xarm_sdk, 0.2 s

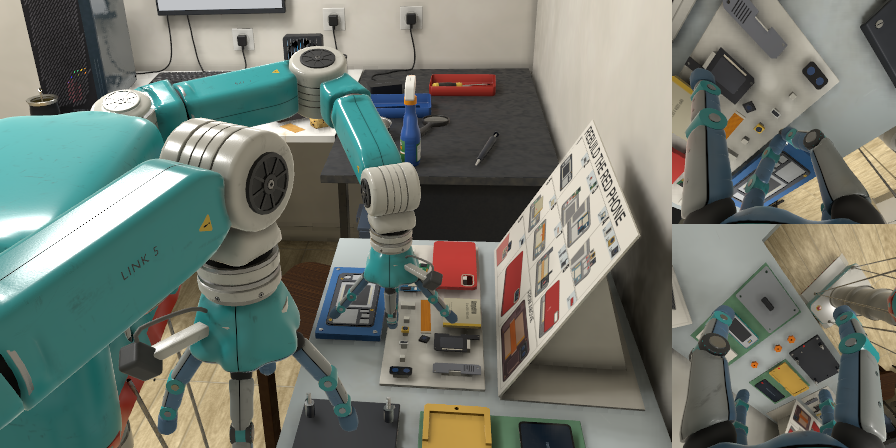R 316 -329 285, 0 0 -100, 0 100 0, 126, tips 0 -73 123, 72 0 123, 0 72 123, -72 0 123. L 442 144 58, 0 0 -100, -12 -99 0, 0, tips 0 6 123, 88 0 115, 0 -6 124, -88 0 115. Base. Camera 410 -782 687, -4 89 -45, 100 2 -5
right.set_servo_cartesian([316.1, -328.6, 285.4, 180.0, -0.1, -179.9])
right.set_gripper_position(850)
right.move_thumb(0.0, -72.6, 123.2)
right.move_index(72.4, 0.0, 123.3)
right.move_middle(0.0, 72.4, 123.3)
right.move_ring(-72.4, 0.0, 123.3)
left.set_servo_cartesian([442.3, 144.1, 57.5, -180.0, -0.2, -6.8])
left.set_gripper_position(0)
left.move_thumb(0.0, 5.6, 123.5)
left.move_index(88.3, 0.0, 115.2)
left.move_middle(0.0, -6.0, 123.8)
left.move_ring(-88.3, 0.0, 115.2)
base.move(0.0, 0.0, 0.0)

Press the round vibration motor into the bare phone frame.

right.set_servo_cartesian([315.8, -328.3, 285.5, 180.0, -0.1, -179.9])
left.set_servo_cartesian([420.9, 200.8, 64.2, -180.0, -0.1, -6.8])
left.move_thumb(0.0, 1.6, 121.4)
left.move_index(90.1, 0.0, 114.3)
left.move_middle(0.0, 0.1, 120.8)
left.move_ring(-90.1, 0.0, 114.3)
